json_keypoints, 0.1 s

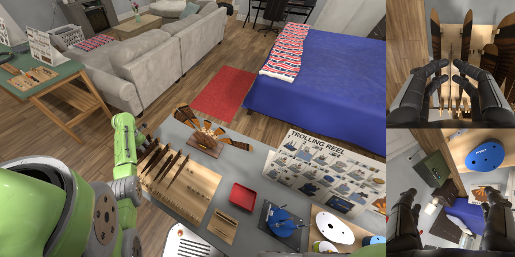R 180 -760 276, 11 -63 -77, 63 64 -44, 126, tips 18 -74 147, 18 74 147, -18 74 147, -18 -74 147. L 474 390 70, 10 -3 -99, -32 -95 -1, 7, tips 19 12 147, 18 -11 147, -18 -11 147, -18 11 146. Base. Head 12 52. Camera 105 14 804, 60 13 -79, 21 -98 0
{"right": {"points": [166.3, -683.7, 368.3, 133.6, -806.4, 308.1, 226.0, -712.8, 244.5], "thumb": [18.4, -73.9, 146.7], "index": [18.4, 73.7, 146.7], "middle": [-18.4, 73.7, 146.7], "ring": [-18.4, -73.7, 146.7]}, "left": {"points": [461.3, 392.7, 189.5, 469.3, 376.7, 70.1, 477.8, 402.3, 70.3], "thumb": [18.6, 11.7, 146.7], "index": [18.4, -11.3, 146.6], "middle": [-18.4, -11.5, 146.7], "ring": [-18.4, 10.9, 146.3]}, "base": [0.0, 0.0, 0.000], "head": [0.208, 0.906]}

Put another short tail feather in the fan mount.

{"right": {"points": [166.4, -683.6, 368.3, 133.8, -806.3, 308.1, 226.2, -712.7, 244.5], "thumb": [18.4, -73.8, 146.7], "index": [18.4, 73.6, 146.7], "middle": [-18.4, 73.6, 146.7], "ring": [-18.4, -73.6, 146.7]}, "left": {"points": [461.3, 392.9, 189.6, 469.5, 377.3, 70.2, 477.8, 402.2, 70.4], "thumb": [18.6, 10.2, 146.7], "index": [18.4, -10.0, 146.6], "middle": [-18.4, -10.1, 146.7], "ring": [-18.4, 10.0, 146.4]}, "base": [0.0, 0.1, 0.000], "head": [0.207, 0.906]}
